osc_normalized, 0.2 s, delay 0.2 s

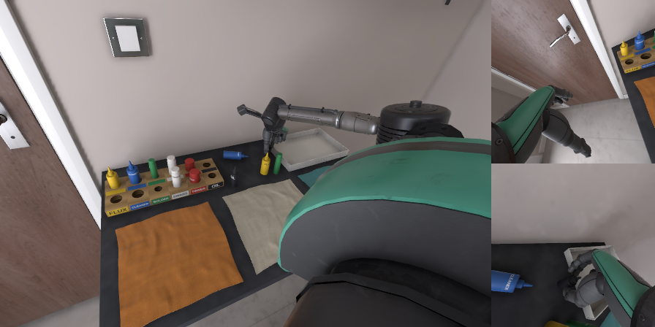R 443 -667 53, 0 0 -100, 34 -94 0, 32, tips 15 24 124, 23 71 126, 7 71 125, -10 40 66, -21 39 60. L 461 64 192, 0 0 -100, -100 0 0, 96, tips 15 12 123, 21 -106 124, 4 -106 125, -13 -107 122, -28 -104 102. Base. Head -50 35. Camera 104 -68 524, 45 -63 -63, -76 -64 8

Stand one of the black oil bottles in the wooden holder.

[0.000, 0.000, 0.000, 0.000, 0.000, 0.000, 0.47, -0.001, 0.030, -0.003, 0.000, -0.025, 0.000, 0.000, -0.039, -0.007, 0.000, 0.000, 0.000, 0.000, 0.000, 0.000, 0.000, 0.000, 0.000, 0.000, 0.000, 0.000, -1.00, 0.000, 0.000, 0.000, 0.000, 0.000, 0.000, 0.000, 0.000, 0.000, 0.000, 0.000, 0.000, 0.000, 0.000, 0.000, 0.000, 0.000, 0.000, 0.000, 0.000]
